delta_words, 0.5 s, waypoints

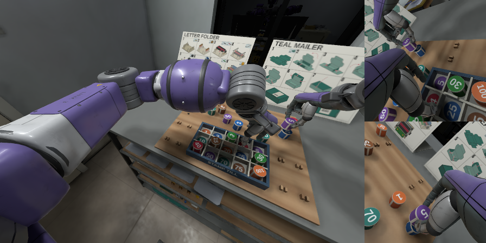R 388 300 312, 1 100 1, 10 -1 99, 17, tips 15 24 124, 15 67 125, 7 44 63, -10 43 56. L 228 318 241, 0 100 -1, -93 0 -38, 29, tips 15 -17 124, 15 -77 125, 6 -43 74, -10 -40 65. Base. Camera 398, 0 70 71, 100 0 0

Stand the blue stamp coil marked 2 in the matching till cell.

R left 91 down 1 near 62 ccw 17 close 15t501511498i502490498m500500500r500499501 L right 5 down 2 away 103 ccw 5 open 1t500500500i500501500m500500500r500500501 B500500500
